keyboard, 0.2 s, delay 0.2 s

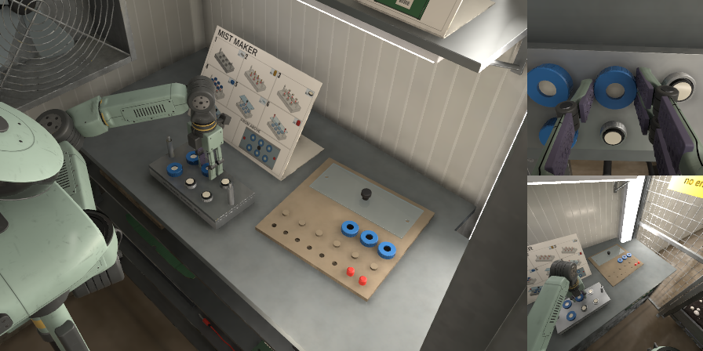R -153 1010 1034, 0 100 0, 72 0 -69, 42. Camera 1074, 0 71 70, 100 0 0

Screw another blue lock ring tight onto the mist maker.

> e22 x7
